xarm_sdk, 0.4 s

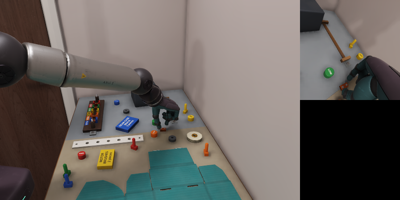R 520 408 30, -4 3 -100, 65 76 0, 10, tips 15 29 125, 15 65 126, 6 43 71, -9 40 65, -22 39 59. Base. Camera 605 -289 483, -16 88 -45, 99 17 -3
arm.set_servo_cartesian([520.4, 407.6, 30.3, -179.9, -3.1, 139.2])
arm.set_gripper_position(88)
arm.move_thumb(15.2, 29.2, 124.7)
arm.move_index(15.4, 65.0, 125.9)
arm.move_middle(6.3, 43.2, 70.8)
arm.move_ring(-9.5, 40.0, 64.8)
arm.move_little(-21.6, 39.3, 59.1)
base.move(0.0, 0.0, 0.0)

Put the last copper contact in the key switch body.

arm.set_servo_cartesian([521.7, 407.5, 37.9, -180.5, -3.5, 172.4])
arm.set_gripper_position(91)
arm.move_thumb(15.0, 28.7, 124.7)
arm.move_index(15.3, 64.0, 125.9)
arm.move_middle(6.1, 43.1, 73.3)
arm.move_ring(-9.9, 40.1, 65.7)
arm.move_little(-21.5, 39.3, 59.5)
base.move(-0.2, 0.1, 0.0)
